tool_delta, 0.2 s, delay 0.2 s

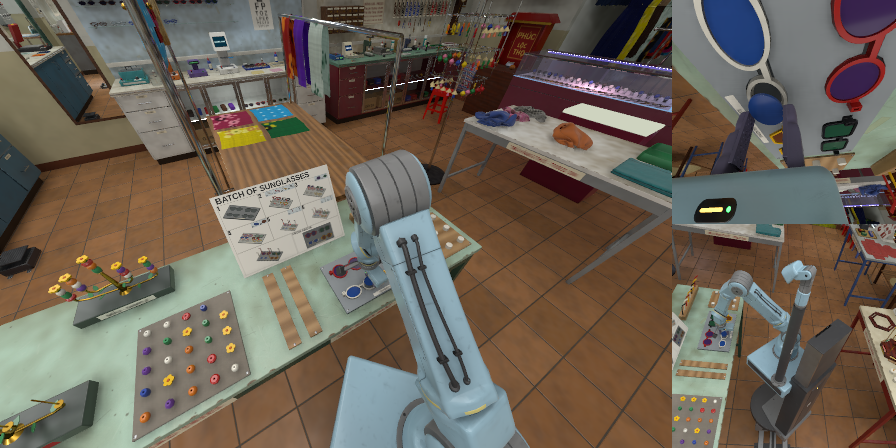R 112 676 412, 12 99 7, -49 0 87, 35. Base. Head 15 46. Camera 713, 0 72 70, 100 0 0

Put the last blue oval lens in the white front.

R502500511500500500496 B500500500 E499500
